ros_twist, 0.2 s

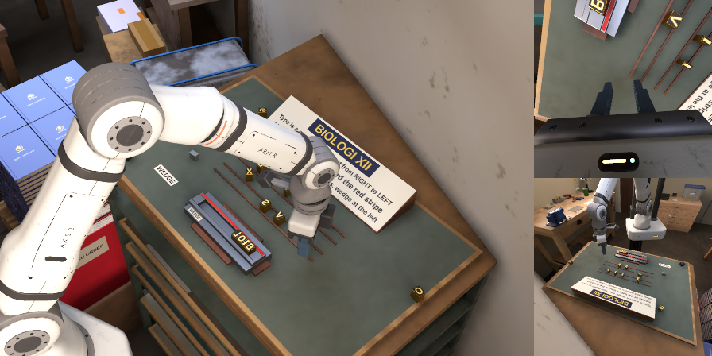R 459 -318 90, 1 0 -100, 99 12 1, 32. Camera -234 -567 1092, 60 29 -75, 44 -90 0

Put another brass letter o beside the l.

twist: {linear: {x: 0.029, y: -0.254, z: -0.002}, angular: {x: 0.01, y: 0.00, z: 1.12}}
gripper: {position: 0.032}
